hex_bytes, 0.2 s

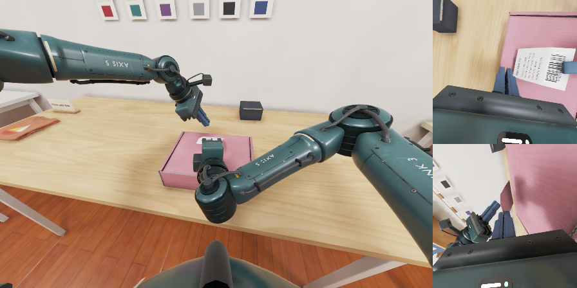R -20 271 345, -9 18 98, -3 98 -18, 0. L -38 257 459, 46 85 23, -15 34 -93, 3. Base. Head 0 38. Camera 1188, 0 62 79, 100 0 0

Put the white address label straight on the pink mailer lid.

8028117FA800800800FFF804800808800800800F06800800800800800
